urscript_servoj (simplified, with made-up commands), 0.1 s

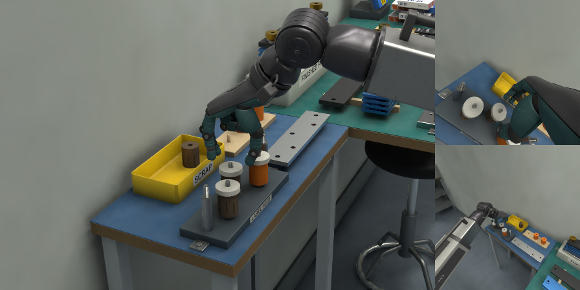R joints -30 103 80 -9 -68 14, 623 319 94, 0 0 -100, 96 28 0, 48, tips 14 16 122, 24 79 123, 6 79 123, -8 32 78, -18 33 70. Torso joints 465. Base. Camera -23 962 575, 65 -61 -45, -70 -71 -4
servoj([-0.5236, 1.8053, 0.080, -0.1541, -1.1805, 0.2485])
rq_move(123)
set_thumb([0.014, 0.016, 0.122])
set_index([0.024, 0.079, 0.123])
set_middle([0.006, 0.079, 0.123])
set_ring([-0.008, 0.032, 0.078])
set_little([-0.018, 0.033, 0.070])
set_torso([0.465])
set_base([0.000, 0.000, 0.0000])

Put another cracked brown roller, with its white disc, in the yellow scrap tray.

servoj([-0.5258, 1.7747, 0.077, -0.1557, -1.1488, 0.2564])
rq_move(122)
set_thumb([0.015, 0.015, 0.122])
set_base([0.000, 0.000, 0.0001])
